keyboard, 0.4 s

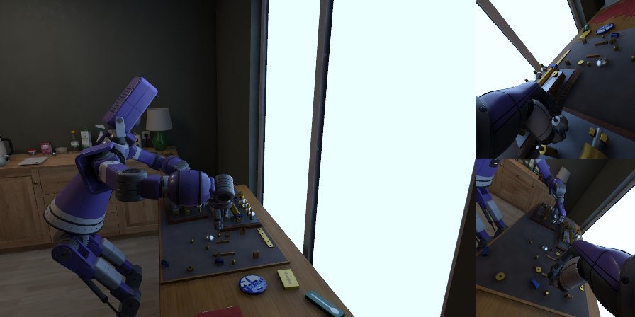R -72 544 1008, -1 100 0, -8 0 100, 0, tips 15 42 124, 24 51 125, 6 50 125, -10 41 61. L -204 669 1484, 3 100 -3, -96 4 27, 27, tips 14 -21 124, 23 -63 125, 6 -63 125, -10 -43 55. Base. Camera 748, 0 27 96, 100 0 0

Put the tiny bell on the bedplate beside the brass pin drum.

L> z17 thumb -2 25 4 index 1 -22 3 middle 0 -21 3 ring 0 2 4
